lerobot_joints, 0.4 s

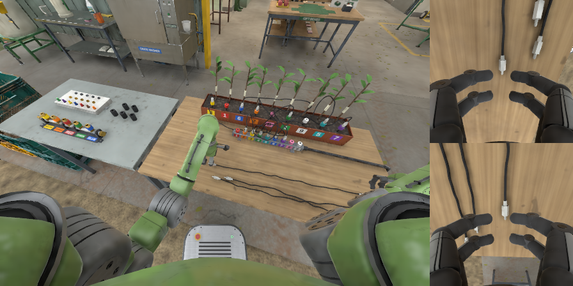R joints 69 33 35 32 44 -125 -13, 287 -727 867, 0 1 -100, 98 -22 0, 24, tips 18 -20 130, 18 20 131, -18 20 131, -18 -20 130. L joints -24 -8 60 62 62 -150 73, 468 23 867, 0 0 -100, -97 22 0, 24, tips 18 20 131, 18 -20 130, -18 -20 131, -18 20 130. Torso joints 688. Base. Head 0 55. Camera 105 -2 1524, 57 0 -82, 0 -100 0
{"right_j1.pos": 68.8, "right_j2.pos": 32.9, "right_j3.pos": 35.1, "right_j4.pos": 31.8, "right_j5.pos": 43.8, "right_j6.pos": -124.6, "right_j7.pos": -12.7, "right_grip.pos": 19, "right_thumb_x.pos": 18.5, "right_thumb_y.pos": -19.9, "right_thumb_z.pos": 130.4, "right_index_x.pos": 18.4, "right_index_y.pos": 20.1, "right_index_z.pos": 130.6, "right_middle_x.pos": -18.4, "right_middle_y.pos": 19.9, "right_middle_z.pos": 130.8, "right_ring_x.pos": -18.4, "right_ring_y.pos": -20.0, "right_ring_z.pos": 130.4, "left_j1.pos": -24.0, "left_j2.pos": -8.5, "left_j3.pos": 59.7, "left_j4.pos": 62.2, "left_j5.pos": 61.9, "left_j6.pos": -149.8, "left_j7.pos": 72.8, "left_grip.pos": 19, "left_thumb_x.pos": 18.2, "left_thumb_y.pos": 20.1, "left_thumb_z.pos": 130.5, "left_index_x.pos": 18.4, "left_index_y.pos": -19.7, "left_index_z.pos": 130.5, "left_middle_x.pos": -18.4, "left_middle_y.pos": -20.4, "left_middle_z.pos": 130.6, "left_ring_x.pos": -18.4, "left_ring_y.pos": 20.3, "left_ring_z.pos": 130.4, "t1.pos": 687.6, "forward.pos": 0.0, "left.pos": 0.0, "turn_left.pos": 0.0, "pan.pos": 0.1, "tilt.pos": 54.9}

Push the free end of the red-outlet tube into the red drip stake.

{"right_j1.pos": 66.5, "right_j2.pos": 26.9, "right_j3.pos": 35.4, "right_j4.pos": 35.4, "right_j5.pos": 41.1, "right_j6.pos": -120.4, "right_j7.pos": -12.4, "right_grip.pos": 19, "right_thumb_x.pos": 18.5, "right_thumb_y.pos": -20.5, "right_thumb_z.pos": 131.2, "right_index_x.pos": 18.4, "right_index_y.pos": 19.7, "right_index_z.pos": 130.7, "right_middle_x.pos": -18.4, "right_middle_y.pos": 19.6, "right_middle_z.pos": 131.0, "right_ring_x.pos": -18.4, "right_ring_y.pos": -19.8, "right_ring_z.pos": 131.0, "left_j1.pos": -27.9, "left_j2.pos": -5.5, "left_j3.pos": 50.8, "left_j4.pos": 63.9, "left_j5.pos": 54.0, "left_j6.pos": -140.2, "left_j7.pos": 69.1, "left_grip.pos": 19, "left_thumb_x.pos": 18.2, "left_thumb_y.pos": 19.8, "left_thumb_z.pos": 130.5, "left_index_x.pos": 18.4, "left_index_y.pos": -20.2, "left_index_z.pos": 130.3, "left_middle_x.pos": -18.4, "left_middle_y.pos": -20.4, "left_middle_z.pos": 130.4, "left_ring_x.pos": -18.4, "left_ring_y.pos": 20.7, "left_ring_z.pos": 130.4, "t1.pos": 687.6, "forward.pos": 0.2, "left.pos": 0.1, "turn_left.pos": 0.0, "pan.pos": 0.0, "tilt.pos": 54.9}
